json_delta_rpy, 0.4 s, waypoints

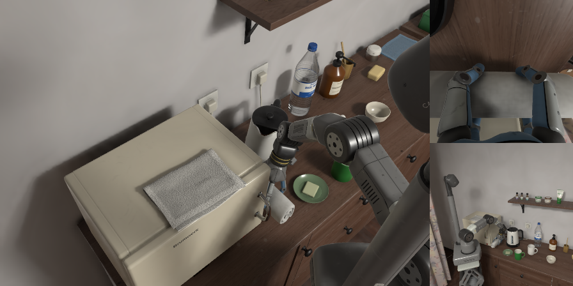R 369 286 880, -29 26 -92, -96 -3 29, 87, tips 0 -47 127, 40 0 125, 0 54 127, -51 0 127. Camera -318 372 1891, 66 7 -75, 10 -100 0

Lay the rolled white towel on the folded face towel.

{"arm": {"position": {"x": 2.0, "y": -4.0, "z": 143.9}, "rotation": {"roll": -0.1, "pitch": -0.2, "yaw": -1.5}, "grip": 0.57, "thumb": {"thumb_x": 0.0, "thumb_y": 0.5, "thumb_z": 0.0}, "index": {"index_x": -21.9, "index_y": 0.0, "index_z": -5.0}, "middle": {"middle_x": 1.0, "middle_y": -20.1, "middle_z": 0.0}, "ring": {"ring_x": 15.2, "ring_y": 0.0, "ring_z": -0.1}}}
